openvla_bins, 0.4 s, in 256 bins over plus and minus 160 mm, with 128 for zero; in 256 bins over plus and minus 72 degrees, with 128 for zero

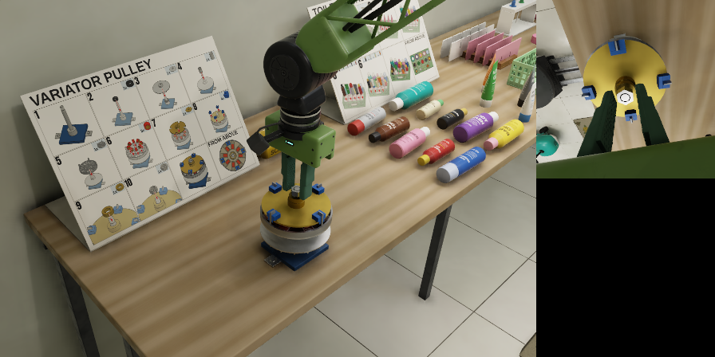R 50 25 948, 0 82 58, -73 -40 55, 27. Base. Camera 1495, 0 -82 -58

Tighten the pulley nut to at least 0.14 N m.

128 128 128 128 76 91 67 128 128 128
